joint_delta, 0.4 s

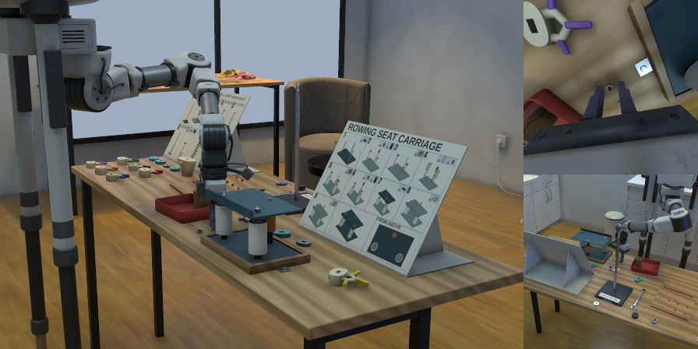R joints -22 96 114 134 102 69 -92, 483 -214 17, -1 0 -100, -36 -93 0, 25. Torso joints 590. Base. Camera -299 -1731 539, 51 83 -23, 85 -52 0

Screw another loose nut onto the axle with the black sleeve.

R502496506498507498498481 B500500500
